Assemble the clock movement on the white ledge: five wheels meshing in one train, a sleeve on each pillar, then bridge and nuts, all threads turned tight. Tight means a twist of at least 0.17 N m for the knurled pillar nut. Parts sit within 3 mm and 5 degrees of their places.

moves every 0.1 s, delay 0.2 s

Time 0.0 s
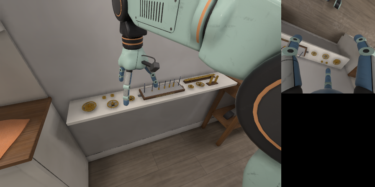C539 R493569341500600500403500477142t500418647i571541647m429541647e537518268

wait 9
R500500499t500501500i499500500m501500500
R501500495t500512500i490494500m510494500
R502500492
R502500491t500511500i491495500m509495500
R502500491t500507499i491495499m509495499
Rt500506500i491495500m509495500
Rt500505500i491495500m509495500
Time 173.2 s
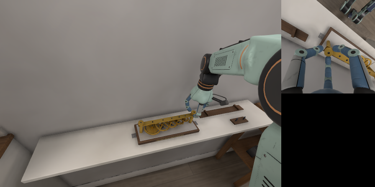C539 R565614353500600500411500454031t500477647i520511646m480512647e550520274

R500500500500470500500
R500500500500489500500
hold
hold
Rt500505500i496498500m504497500
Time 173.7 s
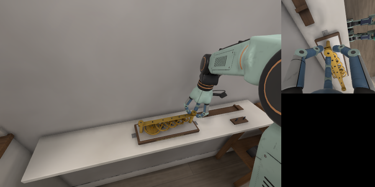C539 R565615353500600500441500419031t500477647i520511646m480512647e550520274

hold
Rt500505500i496498500m504497500
Rt500505500i496498500m502499500
Rt500505500i496498500m500500499
R500500500t500501500i499500500m502499499
Rt500504498i495497497m508496497
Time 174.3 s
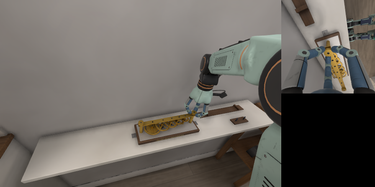C539 R565614353500600500441500419021t500483647i516509647m482510647e550520274

Rt500507496i491494495m512493495
R500500500500504500500i490494495
R500500500500522500500
R500500500500542500500i490496495
R500500500500551500500t500507497i489496495m511493495
R500500500500552500500t500508496i487495494m512492494
R500500500500552500500t500509495i486495493m513491493
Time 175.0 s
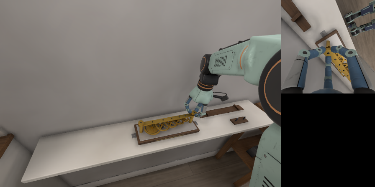C539 R565615353500600500413500451019t500484646i515508646m484510647e550520274

R500500501500553499500t500510495
R500499501499553499500
R500499501500553500500t500509496i485495493
R501500501500554500500
R501499501500553500500
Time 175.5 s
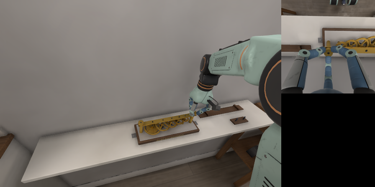C539 R565615353500600499412500547018t500484646i516508646m485510646e550520274

R501499501500552499500
R501499501500553499500
R501499501500554500500
R501499501500553500500i484496492m511490493
R502499501500553499500
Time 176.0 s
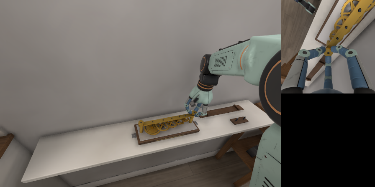C539 R565615353500600500492500600018t500484646i516507646m485509646e550520274

R502499501500553499500
R502499500500553500500
R502499500500548500500
R502499500500530500500
R502499500500511500500
